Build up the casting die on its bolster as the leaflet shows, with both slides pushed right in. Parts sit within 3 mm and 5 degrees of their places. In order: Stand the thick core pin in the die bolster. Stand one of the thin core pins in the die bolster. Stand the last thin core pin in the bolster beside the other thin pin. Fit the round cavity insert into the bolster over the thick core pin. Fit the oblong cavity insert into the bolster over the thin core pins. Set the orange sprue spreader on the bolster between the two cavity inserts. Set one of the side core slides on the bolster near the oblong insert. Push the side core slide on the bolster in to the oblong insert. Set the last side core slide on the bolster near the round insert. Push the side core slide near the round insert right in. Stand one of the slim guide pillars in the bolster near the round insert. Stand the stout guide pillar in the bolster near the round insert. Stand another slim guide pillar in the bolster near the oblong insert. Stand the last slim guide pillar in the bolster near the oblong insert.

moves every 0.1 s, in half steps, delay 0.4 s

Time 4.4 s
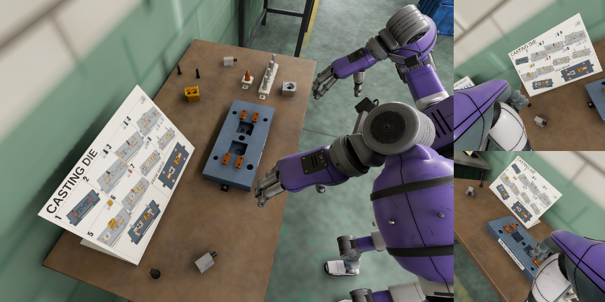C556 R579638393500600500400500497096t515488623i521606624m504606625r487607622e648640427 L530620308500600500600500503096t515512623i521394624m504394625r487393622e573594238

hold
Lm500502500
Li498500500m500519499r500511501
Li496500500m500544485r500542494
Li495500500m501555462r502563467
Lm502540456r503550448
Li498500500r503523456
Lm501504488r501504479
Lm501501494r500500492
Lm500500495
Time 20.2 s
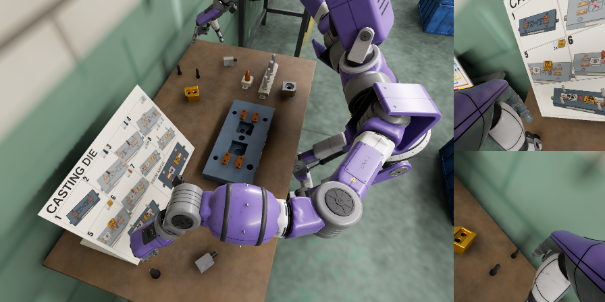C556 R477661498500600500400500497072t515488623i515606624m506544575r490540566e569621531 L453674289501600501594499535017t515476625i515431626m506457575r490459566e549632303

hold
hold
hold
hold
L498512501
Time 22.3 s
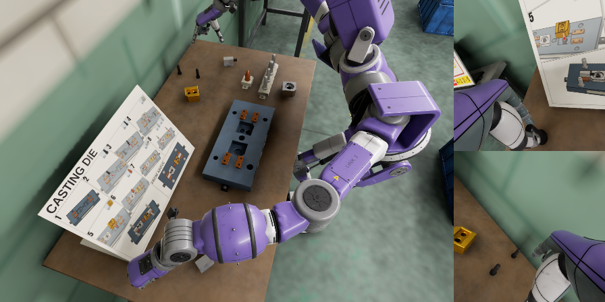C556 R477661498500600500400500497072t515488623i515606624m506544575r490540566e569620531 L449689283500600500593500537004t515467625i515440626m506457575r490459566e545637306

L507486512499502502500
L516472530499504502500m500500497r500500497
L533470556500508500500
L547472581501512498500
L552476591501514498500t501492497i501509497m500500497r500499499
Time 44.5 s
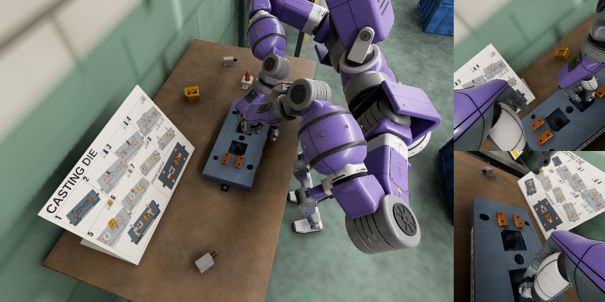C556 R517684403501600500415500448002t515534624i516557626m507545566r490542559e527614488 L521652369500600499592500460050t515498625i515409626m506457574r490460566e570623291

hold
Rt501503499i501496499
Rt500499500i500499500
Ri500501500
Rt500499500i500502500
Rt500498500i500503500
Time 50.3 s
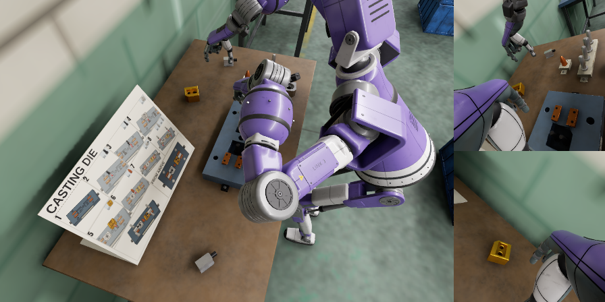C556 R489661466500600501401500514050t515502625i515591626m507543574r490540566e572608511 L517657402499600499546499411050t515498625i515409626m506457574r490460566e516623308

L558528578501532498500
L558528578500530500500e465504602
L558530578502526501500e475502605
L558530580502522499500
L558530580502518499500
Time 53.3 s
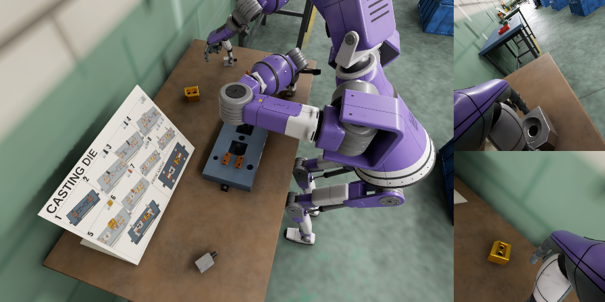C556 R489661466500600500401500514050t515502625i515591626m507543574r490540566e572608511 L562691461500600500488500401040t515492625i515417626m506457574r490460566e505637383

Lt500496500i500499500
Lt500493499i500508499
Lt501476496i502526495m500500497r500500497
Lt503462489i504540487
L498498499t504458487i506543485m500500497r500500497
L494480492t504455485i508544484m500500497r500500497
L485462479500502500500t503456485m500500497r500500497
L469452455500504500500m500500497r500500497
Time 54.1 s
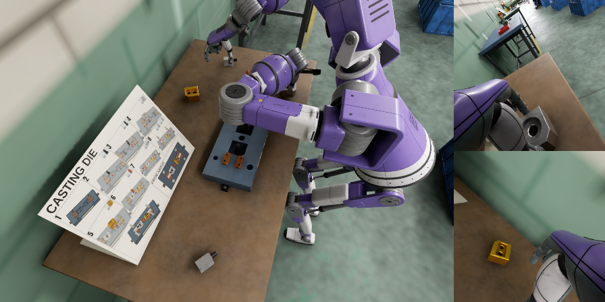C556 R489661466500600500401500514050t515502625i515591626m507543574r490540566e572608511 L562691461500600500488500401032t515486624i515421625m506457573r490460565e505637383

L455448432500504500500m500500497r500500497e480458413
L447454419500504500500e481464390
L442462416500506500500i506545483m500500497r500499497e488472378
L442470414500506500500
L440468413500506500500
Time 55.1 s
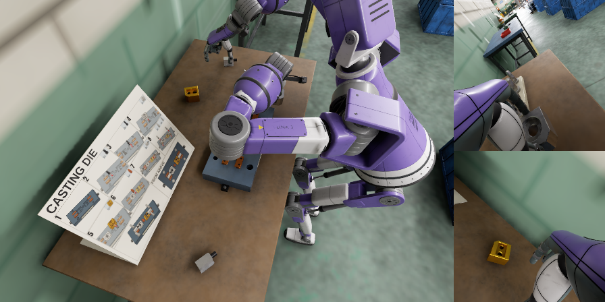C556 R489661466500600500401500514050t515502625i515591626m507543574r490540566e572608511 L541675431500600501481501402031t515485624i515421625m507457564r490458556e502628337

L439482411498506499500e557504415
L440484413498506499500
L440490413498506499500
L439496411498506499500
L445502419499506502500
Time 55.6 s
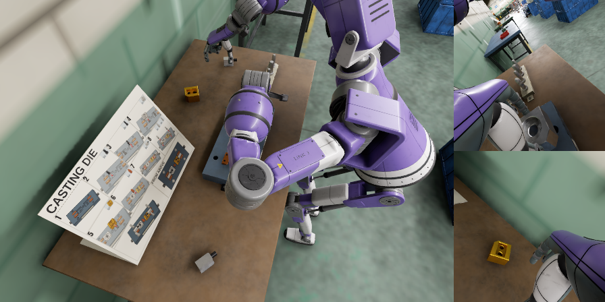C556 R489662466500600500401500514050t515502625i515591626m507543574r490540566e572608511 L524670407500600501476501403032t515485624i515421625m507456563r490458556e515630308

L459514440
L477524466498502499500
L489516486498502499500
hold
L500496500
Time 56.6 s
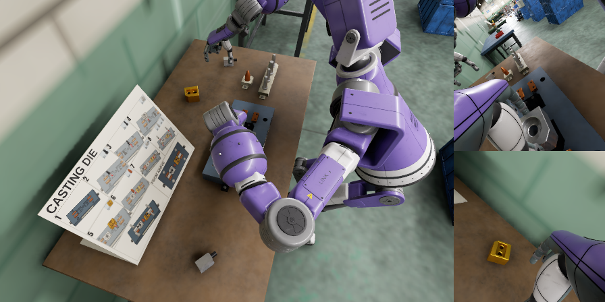C556 R489661466500600500401500514050t515502625i515591626m507543574r490540566e572608511 L507673381500600500470500405032t515485624i515421625m507456563r490458556e529634294

L502508501
L502512501
L500516500
L500516500
L500514500
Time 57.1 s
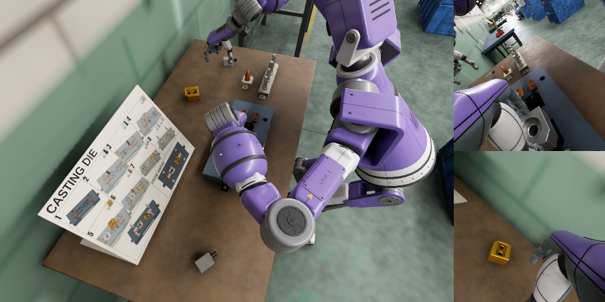C556 R489661466500600500401500514050t515502625i515591626m507543574r490540566e572608511 L507675381500600500470500404032t515485624i515421625m507456563r490458556e529634294

L502510501
L500508500
L500510500
L500516500
L502514501
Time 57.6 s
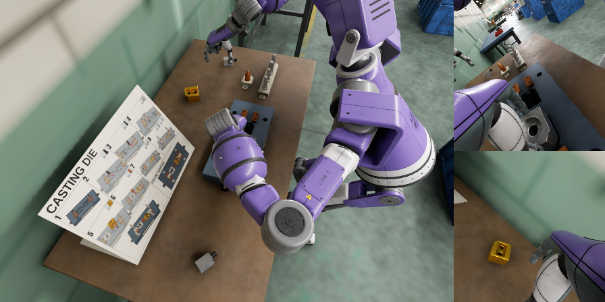C556 R489661466500600500401500514050t515502625i515591626m507543574r490540566e572608511 L507680381500600500470500404032t515485624i515421625m507456563r490458556e529636294

L502510501
L500504500
hold
hold
hold
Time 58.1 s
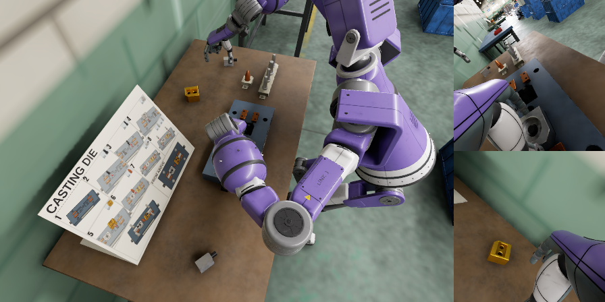C556 R489661466500600500401500514050t515502625i515591626m507543574r490540566e572608511 L507685381500600500470500404032t515485624i515421625m507456563r490458556e529637294

L500500500t502477495i503524495
Lt500501500i500501500
Li500499500
Lt500501500i500498500
Lt500501500i500498500
Lt500502500i500498500
Lt500509499i500492500m500501504r500501504
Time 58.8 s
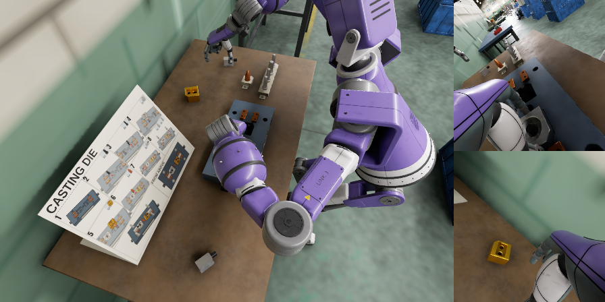C556 R489661466500600500401500514050t515502625i515591626m507543574r490540566e572608511 L507685381500600500471500404035t515487625i515419625m507456563r490458556e529637294

Lt500512500i500488500m500500506r500502506
Lt500508500i500491500m500500507r500502506
Li500498500m500500506r500501506
R494504498500508500500 L498490499500498500500i500502500m500500505
R483510493500522500500 L497470497t500499500
R469518486500538500500 L482458490500490500500r500500501
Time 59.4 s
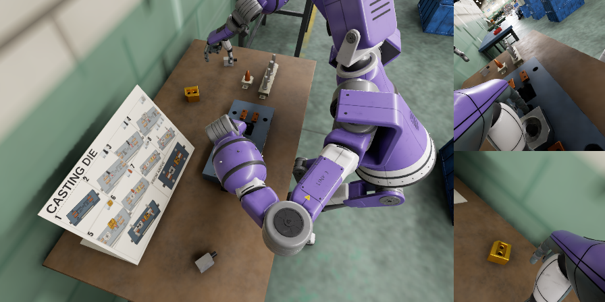C556 R489661466500600500401500514050t515502625i515591626m507543574r490540566e572608511 L507685381500600500470500404052t515499624i515407625m507456569r490460561e529637294

R455524482500554500500 L461454482500478500500m500500501
R448530478500564500500e421494430 L449454476500470500500t501495500i500505500
R445534475502570501500e415496414 L441454472500466500500t501489500i500511500
R443534475502572501500 L441458472500466500500t500488500i500512500
R442536477501572502500 L441462472500466500500t500489500i500512500
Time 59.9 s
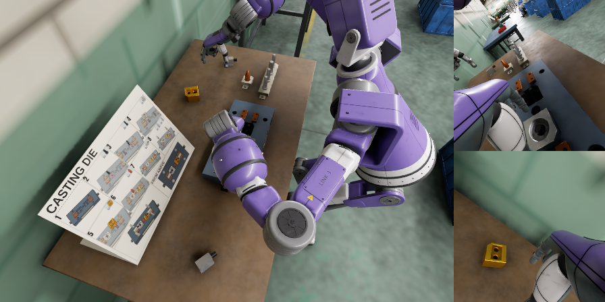C556 R483665463501600500408501540050t515502625i515591626m507543574r490540566e562607504 L503677379500600500479500402051t515498624i515409625m507456574r490460566e530635293

R444538479501570502500 L443464473500466500500t500490500i500505500
R446540478502568501500 L441464472499466502500t500493500i500505500
R456538479500556500500 L443468473499468502500t500498500i500504500
R471538485499538502500 L445470473500468500500t500502500i500501500
R487528494501520502500 L456482481500472500500t501492499i501509499m500500499r500500499
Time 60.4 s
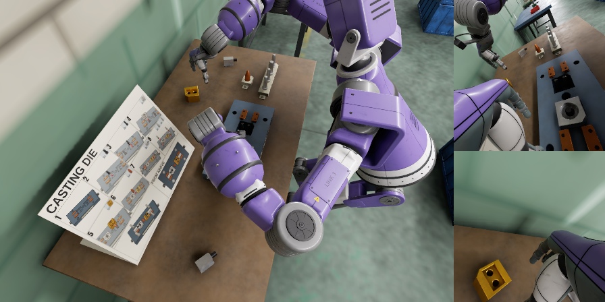C556 R468675457500600500453500588050t515503625i515591626m507543574r490540566e540612479 L487666372500600500511500401028t515483624i515424626m507456574r490460566e532632292

L470500487499482502500t500498500i500501500m499500500r500500501
R498502499 L485508494499492502500t500494499i500507499r500499500
R500500500500500500500 L495506496t499502500i499497500m500500501r500500501
R500500500
hold
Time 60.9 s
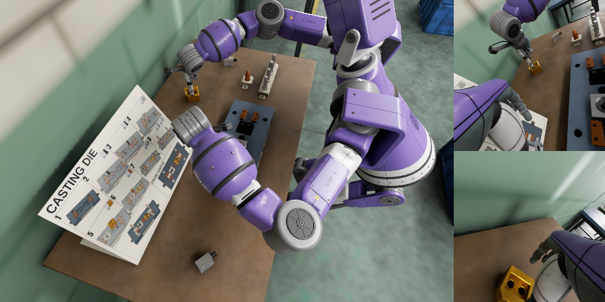C556 R461683454500600500483500598050t515502625i515591626m507543574r490540566e532622463 L474661366500600500536500407018t516476624i516431625m506456574r490460565e531631292

hold
R498512501e499500496
R498524501
R498530499
R500530500t500501500i500498500
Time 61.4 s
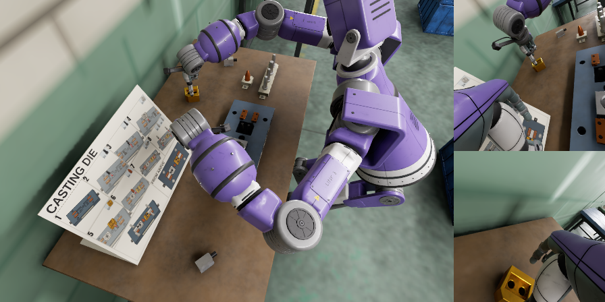C556 R461682454500600500483500598050t515503625i515591626m507543574r490540566e532622463 L473661366500600500537500407021t515478624i515428625m506456574r490460566e531632292

R500524500t500503500i500496500
R500514500
R500510500t500504500i500496500
Rt500503500i500496500
Rt500503500i500496500
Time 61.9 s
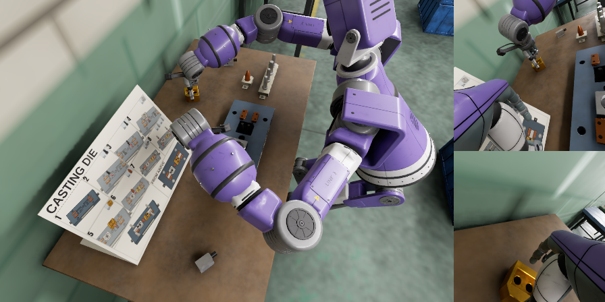C556 R460689454500600500483500598048t515503625i515589626m507543574r490540566e531625462 L473661366500600500537500407021t515478624i515428625m506456574r490460566e531632292

Rt500503500i500496500
Rt500503500i500495500
R500500500t500503500
Rt500503500i500495500
Rt500503500i499500500
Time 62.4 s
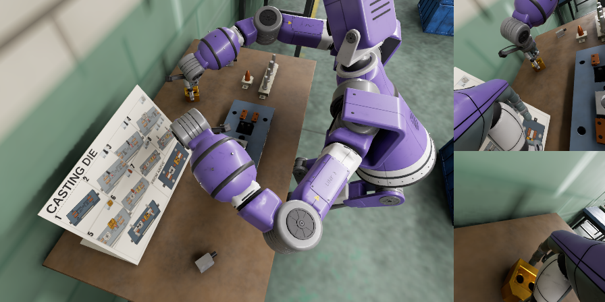C556 R460691454500600500483500598040t515508625i515583626m507543574r490540566e531626462 L473661366500600500537500407021t515478624i515428625m506456574r490460566e531632292

Rt500499500i500499500
Rt501516498i502483497m500500499r500500499
Rt502532493i504467491m500500497r500500497
Rt503544487i505458484
R501498498500498500500m500500497r500500497
R508486494500490500500t504544486i505456483m500500497r500500497
R515472486500478500500m500500497
R529464473500458500500m500500497r500500497
R543462461500440500500e528446560
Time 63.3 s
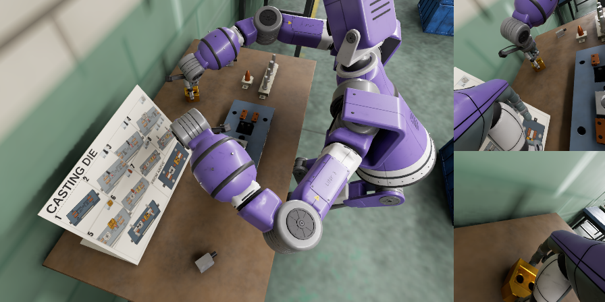C556 R461691454500600500482500598032t515513624i517577625m507543571r490540563e531626462 L473661366500600500537500407021t515478624i515428625m506456574r490460566e531632292

R552468453500430500500t505543486m500500497r500501497e532446560
R552474453500428500500e532458553 L500500500
R552476453498426499500m500500497e533468551
R552476453498428499500m500501498r500501499e534472548
R552476453498428499500
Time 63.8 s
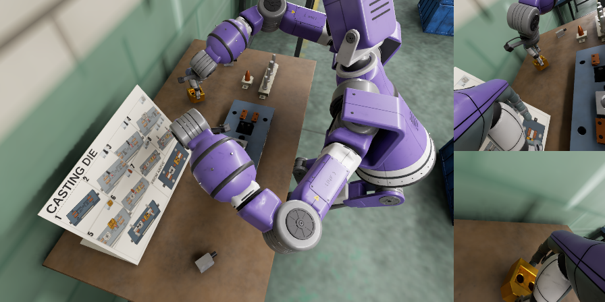C556 R468684447500600500448499585032t515514625i515578625m507543567r490540559e537615475 L473661366500600500537500407021t515478624i515428625m506456574r490460566e531631292

R552476453501428498500
R550478452500426500500m500501499r500501499e530490538
R550478452498426499500e529494536 Le501492496
R552478453498426499500e528492531
R552480453498428499500e522494523
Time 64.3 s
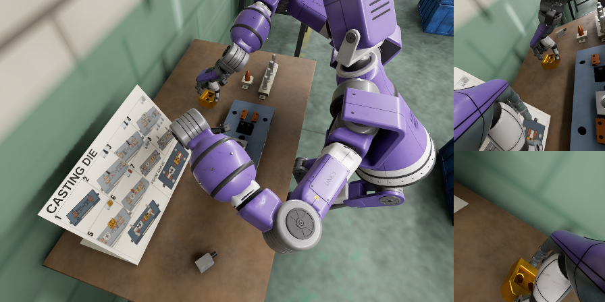C556 R482679434500600500405500532032t516514625i515578625m507544563r490542556e546609488 L473661366500600500537500407021t515478624i515428625m506456574r490460566e531632292

R550482452499428498500e516498517
R550482452499426498500e511500512
R550480452498428499500e505504506
R550482450498426499500t502543486e498508501
R548486452498428499500e490514497
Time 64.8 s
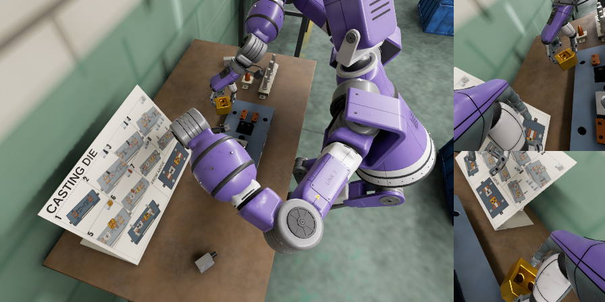C556 R497675421500600501407500464033t517514625i515578625m507545563r490543556e553607496 L473661366500600500537500407021t515478624i515428625m506456574r490460566e531630292

R545490455498434499500
R533498466498452499500
R519508478499470498500
R509506490499486498500
R503500497500496500500
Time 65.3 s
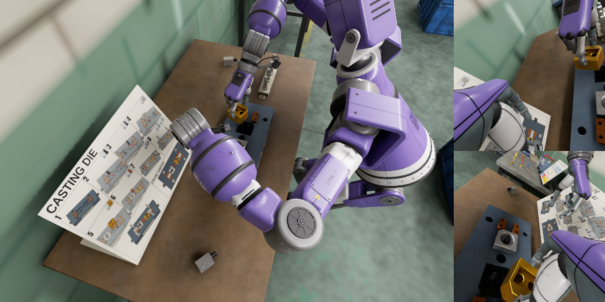C556 R510672408499600500451500413033t516514625i515578625m507545563r490543556e551610496 L473661366500600500537500407021t515478624i515428625m506456574r490460566e531631292

R501496498500500500500
hold
hold
R500498500499498502500
R502502499501496502500
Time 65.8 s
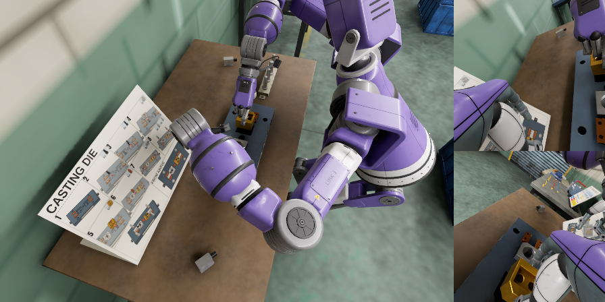C556 R514674404499600500470500405033t516514625i515578625m507545563r490543556e549614495 L473661366500600500537500407021t515478624i515428625m506456574r490460566e531630292

R502506499501498502500
R502508501
R500512500
R500516500
R500516500t501543486
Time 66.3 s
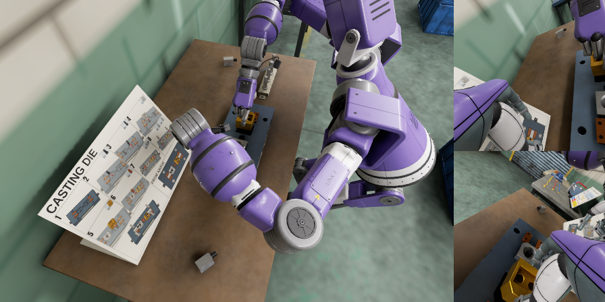C556 R514675404499600501471500404033t516514625i515578625m507545563r490543556e549615494 L473661366500600500537500407021t515478624i515428625m506456574r490460566e531631292

R500514500
R500512500e498504499
R500510500e499498498
R502512499e499500498
R500518500e497506497
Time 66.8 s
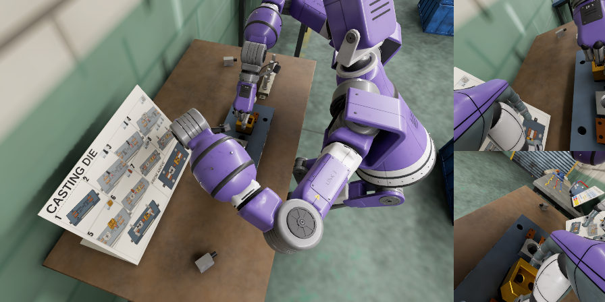C556 R514679404498600500471500404033t515514625i515578625m507545563r490543556e548617494 L473661366500600500537500407021t515478624i515428625m506456574r490460566e531631292

R498522499t504544485
R498524501
R498516499
hold
hold
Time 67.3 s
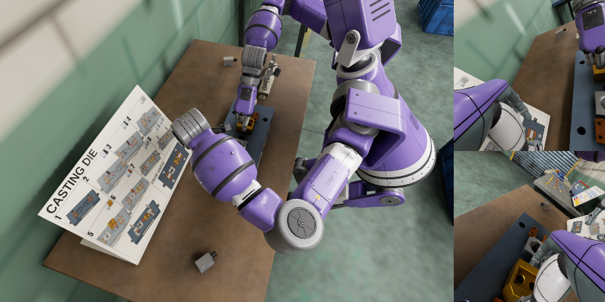C556 R515682403498600500471500404033t515513624i515577625m507545563r490543556e548618494 L473661366500600500537500407021t515478624i515428625m506456574r490460566e531631292

hold
R500500500t502534492i505466490
Rt500512499i501488499
Rt500499500i499501500
Ri499501500
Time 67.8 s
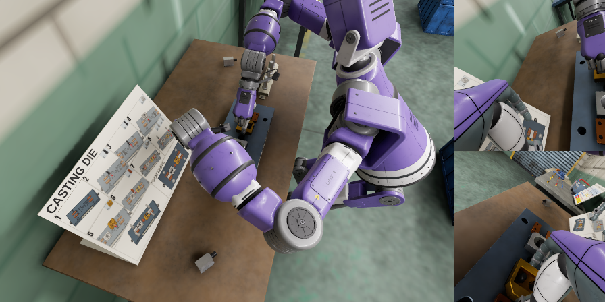C556 R515686404498600501471500404033t515513624i515577625m507545563r490543556e547619494 L473661366500600500537500407021t515478624i515428625m506456574r490460566e531631292

Rt500499500i500502500
Rt500499500i500502500
Rt500495499i500505500m500499502r500499502
Rt500491499i500510500m500499505r500499505
Rt500491500i500512500m500499506r500499505
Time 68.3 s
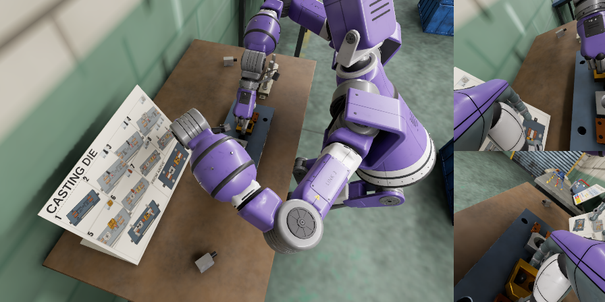C556 R515686404498600500471500404038t515510625i515580625m507545563r490543556e547619494 L473661366500600500537500407021t515478624i515428625m506456574r490460566e531631292

R500500500t500495500i500507500m500500506r500499506
Rt500499501i500502500m500500506r500499505
Rt500501500m500500505r500499504
R500496500
R499480502500502500500r500500501
R501462511500508500500r500500501
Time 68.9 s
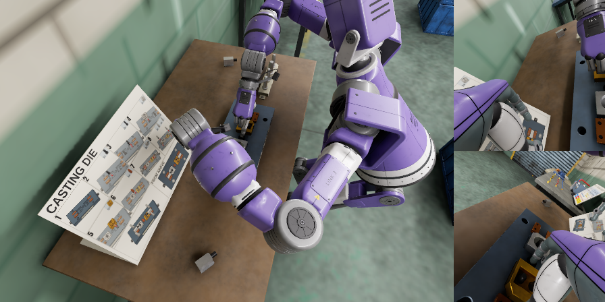C556 R515686404498600500471500404053t515501624i515592625m507544570r490541562e547619494 L473661366500600500537500407021t515478624i515428625m506456574r490460566e531631292

R503458540500526500500
R504462570500548500500t500504500i500498500e559460549
R505472587498560499500t500509500i500492500e571464555
R506480592498564499500t500513500i500489500e574476553
R506486593501564498500t500512500i500489500e571490548 L500502500500498500500
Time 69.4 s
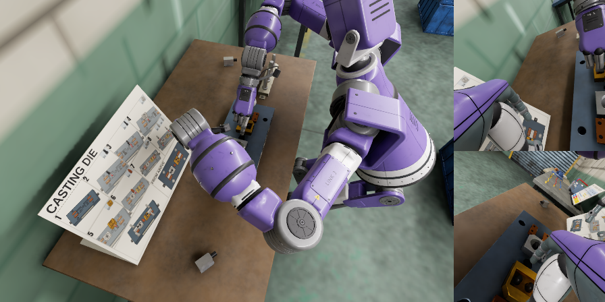C556 R515680406498600501466500406051t514502624i515592625m507544574r490540566e551615497 L473661365500600500537500407021t515478624i515428625m506456574r490460566e531631292

R505488595501566498500t500511500i500489500e569494541 L500500500
R506492592501564498500t501503500i501495500
R504492593501566498500t502517497i502482497m500500498r500500498
R504494593502566499500t501500500i500497500m500500501r500500501
R505496595502566501500t500501500i500497500r500500501
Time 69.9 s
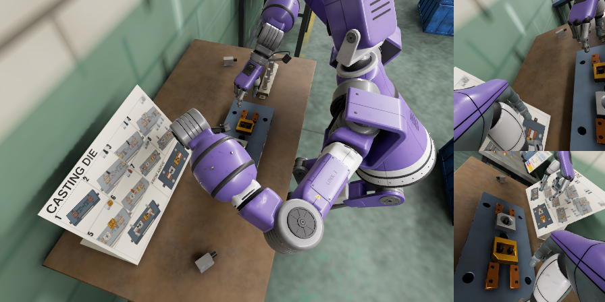C556 R516674430499600500420499439032t514515624i515580626m507544574r490540566e571610511 L473662366500600500538500408021t515478624i515428625m506456574r490460566e531631292

R506500593500564500500t499495501i499506501r500500501
R506502593501564498500
R505502589502562499500
R503506580502556499500
R503514559501542498500
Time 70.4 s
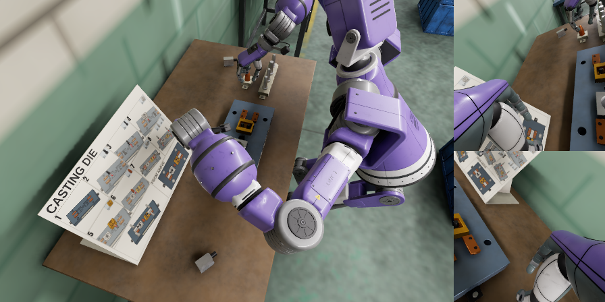C556 R518672455499600500400499497020t515522624i515570625m507544574r490540566e587613519 L473661366500600500538500408021t515478624i515428625m506456574r490460566e531631292

R502520536501526498500
R499514516
hold
R500502500
hold
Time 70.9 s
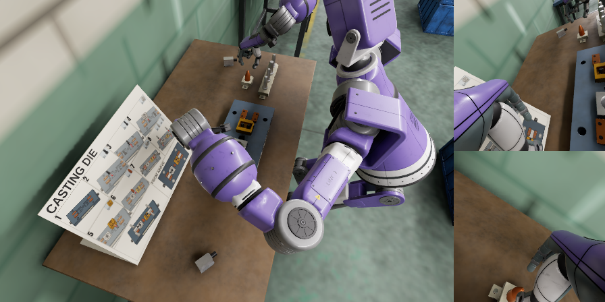C556 R519674476500600499410500544022t515521624i515572625m507544575r490540566e592617521 L473661366500600500538500408021t515478624i515428625m506456574r490460566e531631292

R500502500
R501510498
R502524499
R502536501
R500544500
R500544500
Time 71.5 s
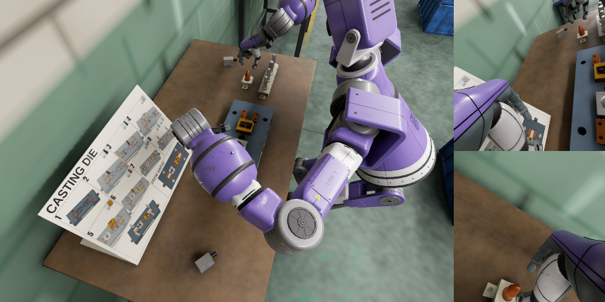C556 R519676477500600500412500547022t515521624i515572625m507544575r490540566e592618521 L473661366500600500538500408021t515478624i515428625m506456574r490460566e531631292

R500538500t500503500i500498500
R500528500i500497500m500500499
R500516500t501508499i501493499m500500497r500500497
R500508500t500503500i500496500m499500500r500500499
Rt500503500i500496500r500500501
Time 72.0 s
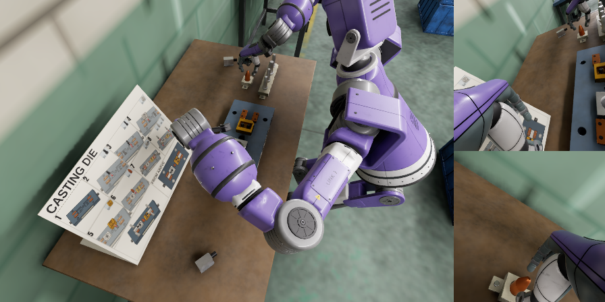C556 R519686477500600500411500546022t515521624i515572625m507544575r490540566e590623522 L473661366500600500538500408021t515478624i515428625m506456574r490460566e531631292

Rt499501501
R500500500t500502500i500496500r500500501
Rt500503500i500496500
R500500500500502500500t500504500i500496500
Ri499500500
